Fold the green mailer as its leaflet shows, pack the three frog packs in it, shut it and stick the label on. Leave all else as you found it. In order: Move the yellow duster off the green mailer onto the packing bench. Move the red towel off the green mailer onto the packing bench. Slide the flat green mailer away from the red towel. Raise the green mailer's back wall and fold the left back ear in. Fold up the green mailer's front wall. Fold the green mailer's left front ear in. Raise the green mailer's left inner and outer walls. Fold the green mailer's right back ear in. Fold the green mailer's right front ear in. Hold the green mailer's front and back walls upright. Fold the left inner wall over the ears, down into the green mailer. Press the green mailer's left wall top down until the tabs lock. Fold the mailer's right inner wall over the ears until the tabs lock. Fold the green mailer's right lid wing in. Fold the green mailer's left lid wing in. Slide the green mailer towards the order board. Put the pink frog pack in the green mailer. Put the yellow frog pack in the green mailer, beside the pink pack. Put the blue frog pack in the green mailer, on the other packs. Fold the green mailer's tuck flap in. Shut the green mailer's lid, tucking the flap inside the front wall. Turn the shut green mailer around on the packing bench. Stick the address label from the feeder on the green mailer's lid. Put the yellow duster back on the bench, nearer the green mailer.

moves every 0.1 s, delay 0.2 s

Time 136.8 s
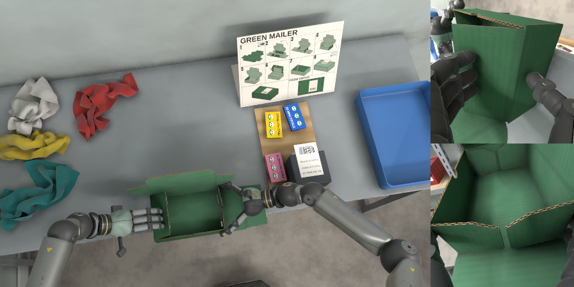C572 R503814297406531486488510599126t500416639i523583641m500582641r477582641e623764256 L451802286577563512438578490057t500538645i523462647m500463646r477463646e397721206

L506505500497500515500t500506501i500500501m500499501r500499501
Rt500507503 L507505500497500515500t500507501i500499501
Ri500498501r500493503 L507505500498500515500t500502501i500502500m500502500r500501500
Rm500495502 L505507500497500516500t500496500m500502500r500502500
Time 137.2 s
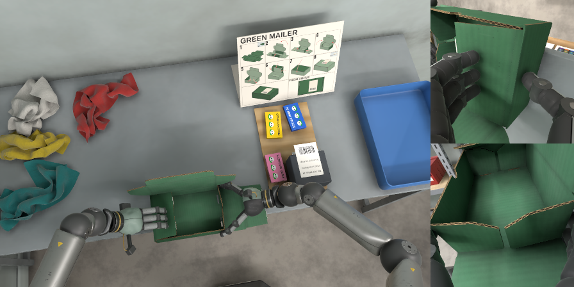C572 R503814297406531486488510599126t500416639i523581642m500581642r477581641e623764256 L453805287560579510422561487051t500534644i523465646m500466646r477466647e398718209

Ri500498501 L504508499497500518500t500489498i500504499m500505499r500505499
Rr500492504 L504509499497501519500
Ri500497502 L503509499497501518500t500496499i500501500m500502500r500502500
L502508499497500516500t500497500i500502500m500503500r500503500e516495527
